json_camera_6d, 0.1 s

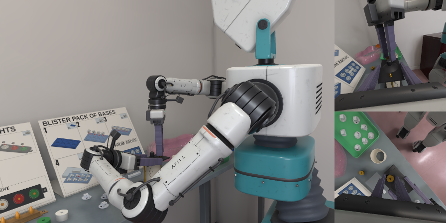R -28 152 1096, 4 99 15, -5 15 -99, 33. L -60 179 1063, 66 13 74, 74 7 -67, 72. Base. Camera 439, -4 -99 -15
{"right": {"position": [-0.028, 0.152, 1.096], "rotation": [0.998, -0.035, -0.056, -0.050, 0.153, -0.987], "gripper": 0.033}, "left": {"position": [-0.060, 0.179, 1.063], "rotation": [0.138, -0.989, 0.047, 0.741, 0.072, -0.667], "gripper": 0.072}, "base": [0.000, 0.000, 0.000]}

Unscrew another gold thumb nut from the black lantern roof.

{"right": {"position": [-0.028, 0.152, 1.096], "rotation": [0.866, 0.037, -0.498, -0.497, 0.152, -0.854], "gripper": 0.033}, "left": {"position": [-0.060, 0.179, 1.063], "rotation": [0.137, -0.989, 0.047, 0.741, 0.071, -0.668], "gripper": 0.062}, "base": [0.000, 0.000, 0.000]}
